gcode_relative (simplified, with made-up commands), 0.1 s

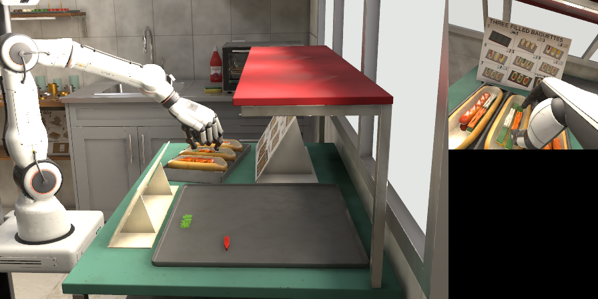R 512 315 74, 8 34 -94, 98 -22 0, 38, tips 21 26 177, 21 108 178, 9 62 105, -14 57 94, -30 56 85. Base. Camera 720 -1406 540, -8 96 -27, 100 8 -2

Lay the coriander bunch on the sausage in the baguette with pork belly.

G91 G1 X-0.2 Y-12.2 Z4.6 A-1.2 B0.2 C-2.2 S31.7
M100 (thumb) 0.4 6.5 0.0
M100 (index) 0.1 -7.3 0.0
